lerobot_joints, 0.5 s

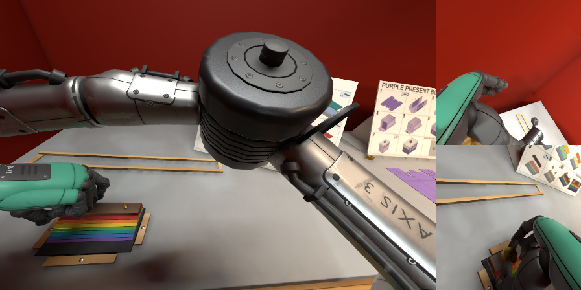R joints 134 -17 -99 74 97 -114 152, 469 126 25, 1 0 -100, 40 -92 0, 10, tips 17 30 106, 18 64 108, 7 45 63, -10 43 56, -22 41 51. L joints 123 127 -7 128 125 -95 110, 239 329 386, 80 -48 -36, -48 -87 10, 96, tips 15 12 123, 21 -106 124, 4 -106 125, -13 -107 122, -28 -104 102. Torso joints 75. Base. Head -20 14. Camera 259 -32 304, 75 -33 -57, -32 -94 13
{"right_j1.pos": 133.8, "right_j2.pos": -16.9, "right_j3.pos": -99.4, "right_j4.pos": 74.3, "right_j5.pos": 97.2, "right_j6.pos": -114.4, "right_j7.pos": 152.0, "right_grip.pos": 10, "right_thumb_x.pos": 17.0, "right_thumb_y.pos": 29.6, "right_thumb_z.pos": 106.4, "right_index_x.pos": 17.5, "right_index_y.pos": 64.0, "right_index_z.pos": 108.0, "right_middle_x.pos": 6.6, "right_middle_y.pos": 45.0, "right_middle_z.pos": 62.6, "right_ring_x.pos": -9.8, "right_ring_y.pos": 42.7, "right_ring_z.pos": 55.7, "right_little_x.pos": -21.9, "right_little_y.pos": 41.5, "right_little_z.pos": 51.0, "left_j1.pos": 122.5, "left_j2.pos": 126.5, "left_j3.pos": -7.1, "left_j4.pos": 128.3, "left_j5.pos": 124.6, "left_j6.pos": -94.5, "left_j7.pos": 110.4, "left_grip.pos": 100, "left_thumb_x.pos": 15.1, "left_thumb_y.pos": 12.0, "left_thumb_z.pos": 123.1, "left_index_x.pos": 21.1, "left_index_y.pos": -105.7, "left_index_z.pos": 124.2, "left_middle_x.pos": 4.0, "left_middle_y.pos": -106.2, "left_middle_z.pos": 125.3, "left_ring_x.pos": -12.6, "left_ring_y.pos": -106.9, "left_ring_z.pos": 121.5, "left_little_x.pos": -28.1, "left_little_y.pos": -104.4, "left_little_z.pos": 102.2, "t1.pos": 75.0, "forward.pos": 0.0, "left.pos": 0.0, "turn_left.pos": 0.0, "pan.pos": -20.1, "tilt.pos": 14.3}

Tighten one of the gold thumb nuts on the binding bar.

{"right_j1.pos": 135.2, "right_j2.pos": -6.4, "right_j3.pos": -97.5, "right_j4.pos": 93.8, "right_j5.pos": 83.3, "right_j6.pos": -102.0, "right_j7.pos": 126.7, "right_grip.pos": 17, "right_thumb_x.pos": 17.1, "right_thumb_y.pos": 25.5, "right_thumb_z.pos": 106.6, "right_index_x.pos": 17.6, "right_index_y.pos": 67.7, "right_index_z.pos": 108.2, "right_middle_x.pos": 6.6, "right_middle_y.pos": 45.1, "right_middle_z.pos": 62.5, "right_ring_x.pos": -10.0, "right_ring_y.pos": 42.5, "right_ring_z.pos": 56.0, "right_little_x.pos": -21.6, "right_little_y.pos": 41.5, "right_little_z.pos": 51.0, "left_j1.pos": 122.7, "left_j2.pos": 126.4, "left_j3.pos": -7.3, "left_j4.pos": 128.3, "left_j5.pos": 124.6, "left_j6.pos": -94.6, "left_j7.pos": 110.4, "left_grip.pos": 100, "left_thumb_x.pos": 15.0, "left_thumb_y.pos": 12.0, "left_thumb_z.pos": 123.1, "left_index_x.pos": 21.1, "left_index_y.pos": -105.6, "left_index_z.pos": 124.2, "left_middle_x.pos": 4.0, "left_middle_y.pos": -106.2, "left_middle_z.pos": 125.3, "left_ring_x.pos": -12.6, "left_ring_y.pos": -106.9, "left_ring_z.pos": 121.5, "left_little_x.pos": -28.1, "left_little_y.pos": -104.4, "left_little_z.pos": 102.2, "t1.pos": 74.7, "forward.pos": -0.1, "left.pos": 0.0, "turn_left.pos": 0.0, "pan.pos": -19.9, "tilt.pos": 14.3}
